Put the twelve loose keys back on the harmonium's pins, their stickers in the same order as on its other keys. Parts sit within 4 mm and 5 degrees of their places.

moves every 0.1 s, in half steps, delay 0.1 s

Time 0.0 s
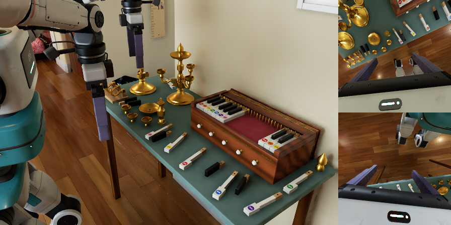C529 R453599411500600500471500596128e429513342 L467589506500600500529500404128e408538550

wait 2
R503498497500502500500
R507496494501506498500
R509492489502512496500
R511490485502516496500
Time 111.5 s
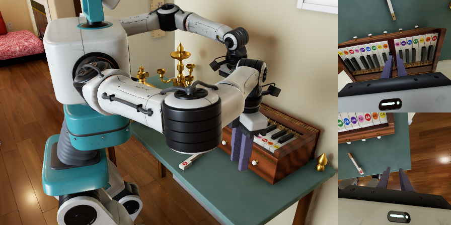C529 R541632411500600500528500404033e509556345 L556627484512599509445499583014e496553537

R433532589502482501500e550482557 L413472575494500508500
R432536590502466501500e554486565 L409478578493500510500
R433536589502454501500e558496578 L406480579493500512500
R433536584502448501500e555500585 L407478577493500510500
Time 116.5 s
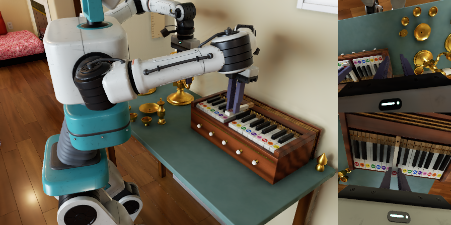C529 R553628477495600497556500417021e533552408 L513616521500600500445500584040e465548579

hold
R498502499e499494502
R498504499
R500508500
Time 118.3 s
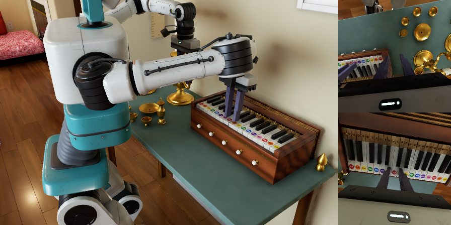C529 R553635477495600496556500417031e534554409 L513616521500600500445500584040e465548579

hold
hold
hold
R500486500
R500468500
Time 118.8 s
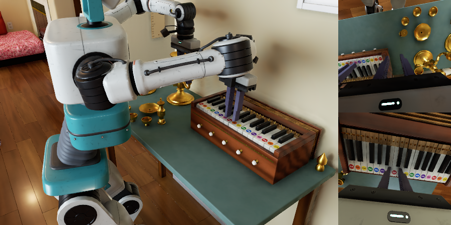C529 R553634477495600496556500417028e534554409 L513616521500600500445500584040e465548579

R497446497
R492430494500500500523
R492426494
R493430495
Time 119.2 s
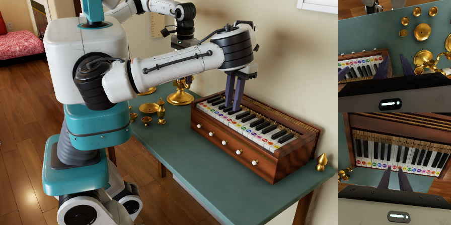C529 R552620476495600497556500417040e532547407 L513616521500600500445500584040e465548579

R496440498
R496454498
R496476498
hold
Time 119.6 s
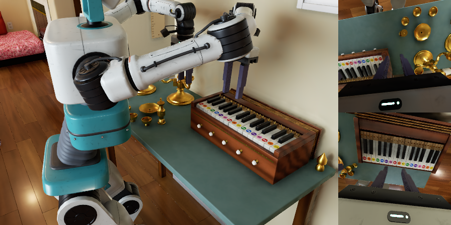C529 R551610475495600497556500417051e531543406 L513616521500600500445500584040e465548579

hold
hold
hold
hold
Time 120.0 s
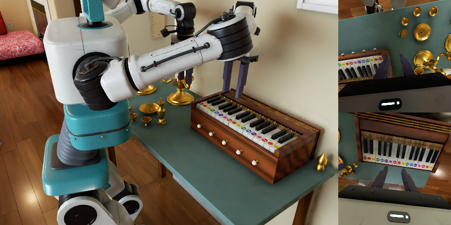C529 R551610475495600497556500417051e531543406 L513616521500600500445500584040e465548579

hold
hold
hold
hold
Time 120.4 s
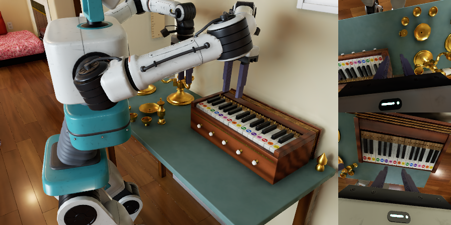C529 R551610475495600497556500417051e531543406 L513616521500600500445500584040e465548579

done
